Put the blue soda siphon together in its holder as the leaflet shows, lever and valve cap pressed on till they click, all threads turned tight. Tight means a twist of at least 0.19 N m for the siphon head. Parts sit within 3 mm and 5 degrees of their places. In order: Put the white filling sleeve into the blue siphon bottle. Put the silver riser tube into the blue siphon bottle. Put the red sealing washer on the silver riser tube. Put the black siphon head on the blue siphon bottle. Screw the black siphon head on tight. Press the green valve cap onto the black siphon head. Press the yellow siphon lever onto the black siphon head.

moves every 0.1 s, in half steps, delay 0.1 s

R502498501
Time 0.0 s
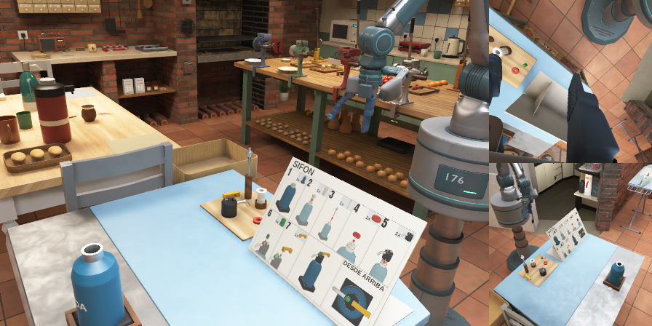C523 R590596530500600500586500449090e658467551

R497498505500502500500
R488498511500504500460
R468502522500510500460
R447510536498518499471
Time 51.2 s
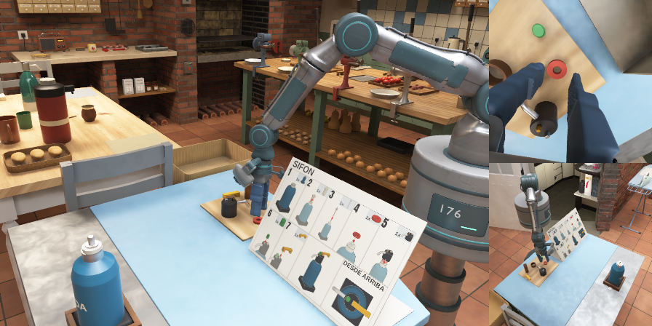C523 R514666521494599486462484409041e574525522

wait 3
R502498501
R500498502
hold
hold
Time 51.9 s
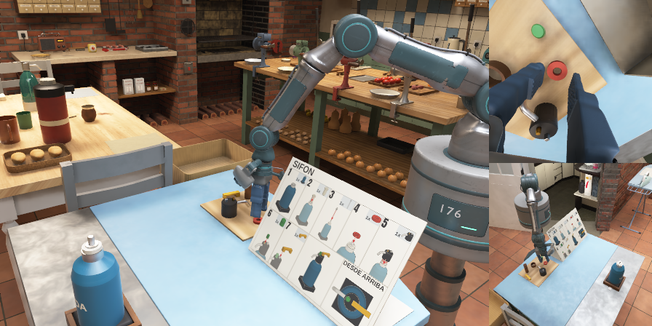C523 R513667521494599486462484409041e574526522

hold
R504506501
R506516501
R506524501
R504526501
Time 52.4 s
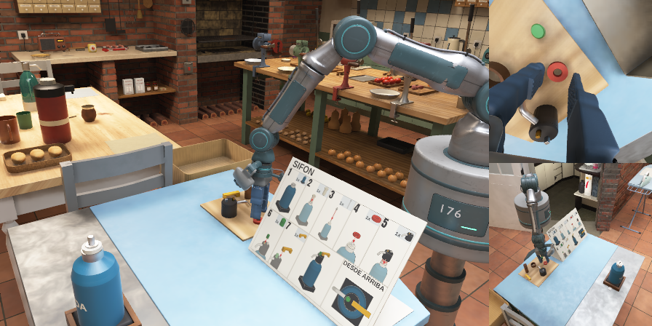C523 R514670521494599486462484409041e573528522

R505522503
R505512503500502500490
R503502503
R504500501
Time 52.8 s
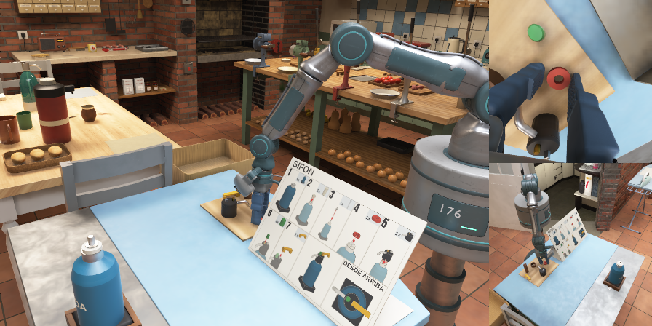C523 R514674522494599486462485409040e572531523

hold
R502498500
R502488500
R502474500500498500495
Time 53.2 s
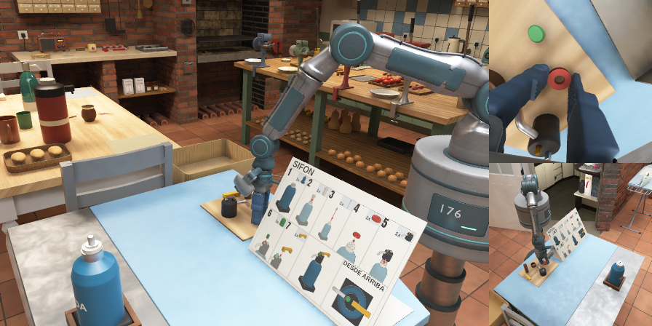C523 R514674522494599486462485409034e572531523

R499452502500496502500
R493432504500492500500
R483410508500486498500
R474394511500480500500
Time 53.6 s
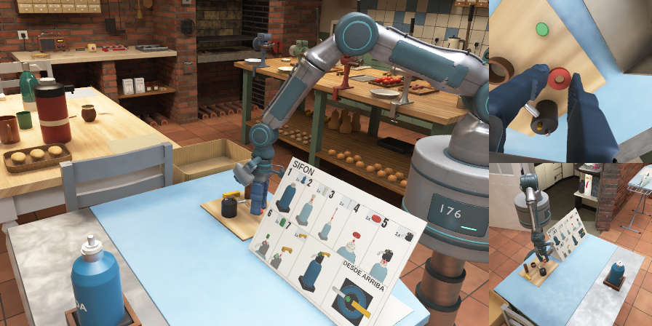C523 R513663522494599486466485407034e575525523

R470388512500476500500
R468386512500474500500
R466386513500472498500
R464384513500470498500
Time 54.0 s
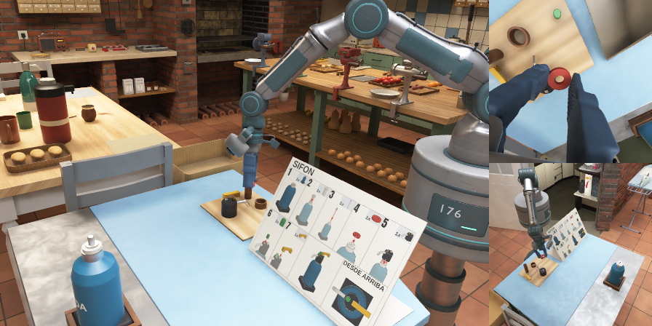C523 R504636525497599485486485402034e580512523

R462386513500470500500
R462388513500472500500
R464394513498476500500
R466404513498480500500
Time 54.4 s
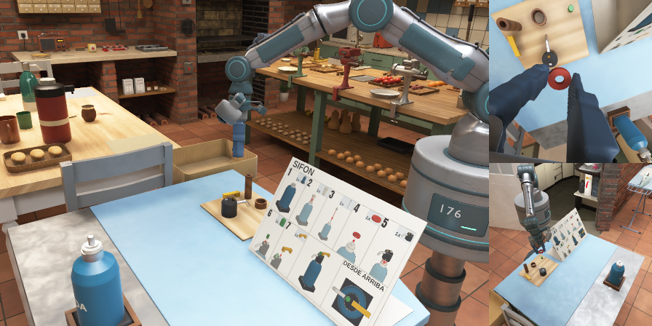C523 R497615527500599485504485401034e582510523

R472424511500486500500
R477446508500490500500
R486472503
R494494501500498500500
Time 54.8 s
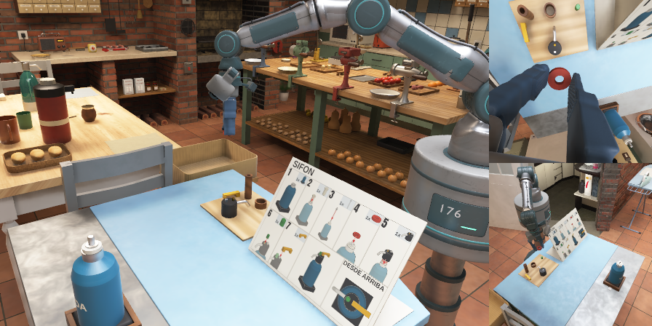C523 R490601530502599485514484402034e580513524

R498500500
hold
hold
hold
R504498501
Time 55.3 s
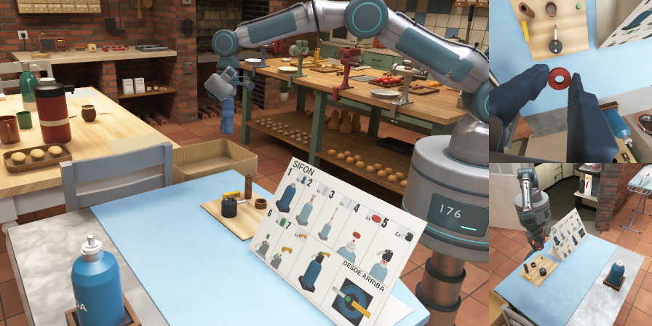C523 R489601530502599485514485402034e580514524

hold
hold
R506498501
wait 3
B501501499
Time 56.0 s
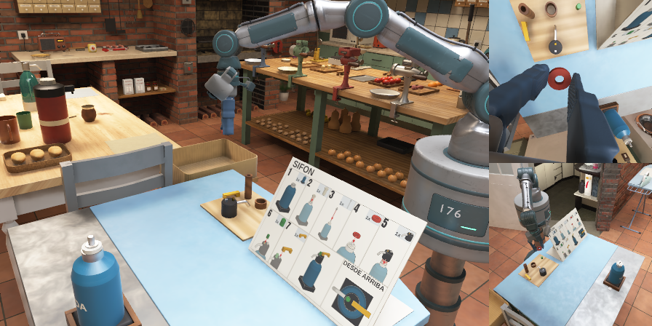C523 R490601530502599485514485402034e580513524

B504506498
B509514496
R505496497 B514521493
B518528491
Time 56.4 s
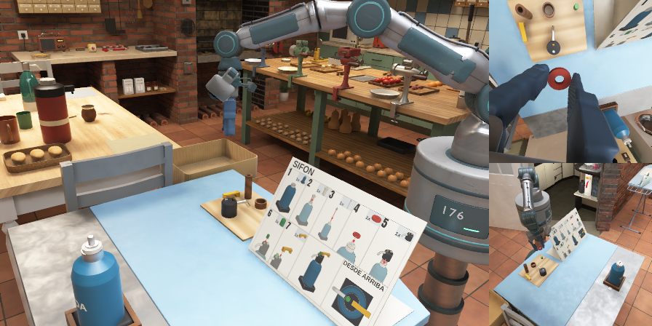C523 R491602527502599484513484402034e581513521

B522535489
B527540487
B531545485
B533550483
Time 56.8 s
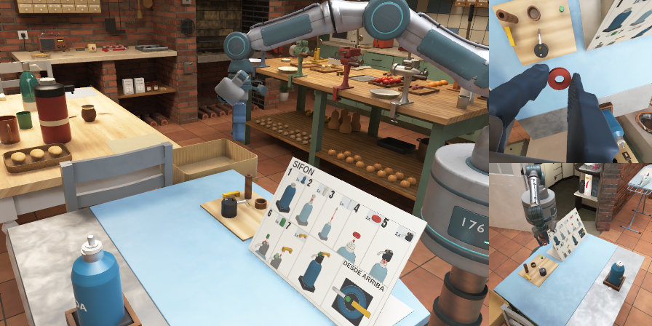C523 R500601514501599485509485402034e590513504

B535554482
B538556481
B539558481
B540559481
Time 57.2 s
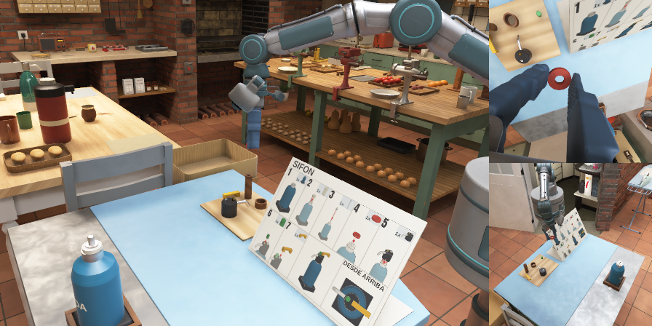C523 R509601500500599485504485401034e597513488

B540559480
B539558480
B538557481
B536554482
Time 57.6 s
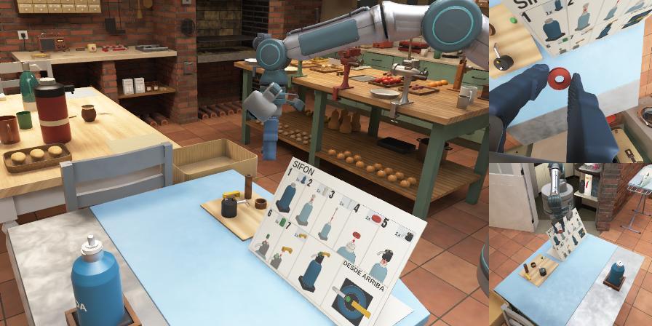C523 R519601481500599485499485401034e606513464

B534551484
B531547485
B527541486
B524535488
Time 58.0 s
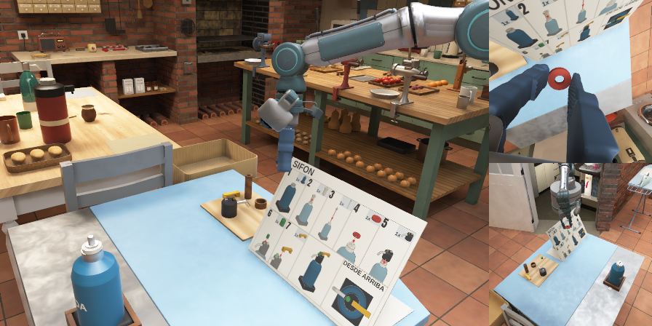C523 R527601464499599485494485401034e613514442

B520530490
B515523492
B510516495
B505508498
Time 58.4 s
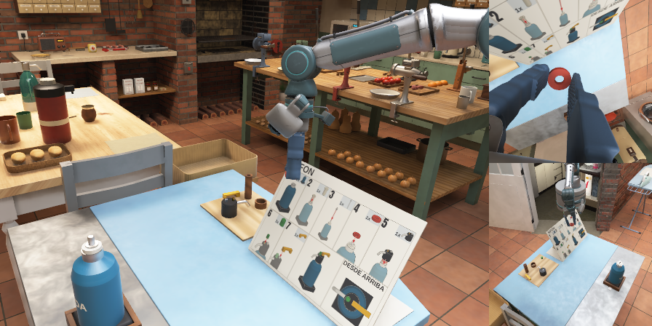C523 R531601455498599485491485402034e617514428

B503502499
B506500498
B512500496
B519501495
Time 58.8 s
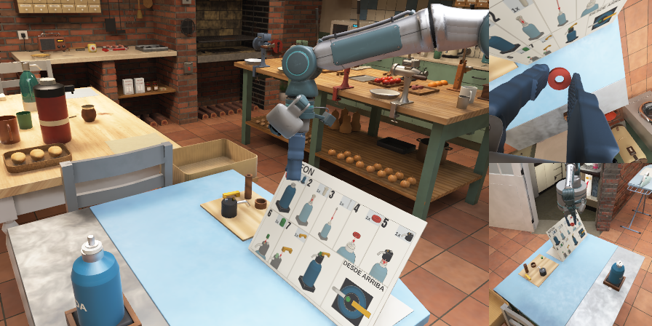C523 R530602455498599484490484402034e617514427

B526501493
B532501491
B538501489
B543502488
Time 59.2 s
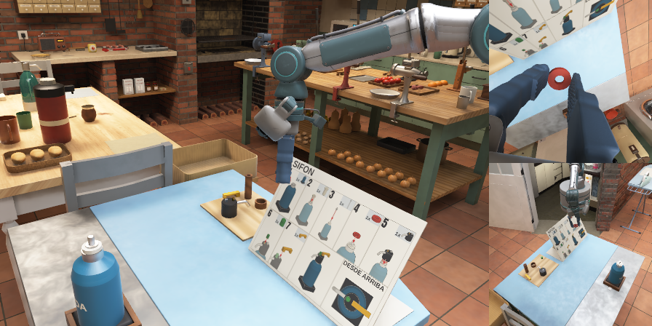C523 R523601450498599485488485402034e610514421

B548502486
B553502485
B558502484
B562502483
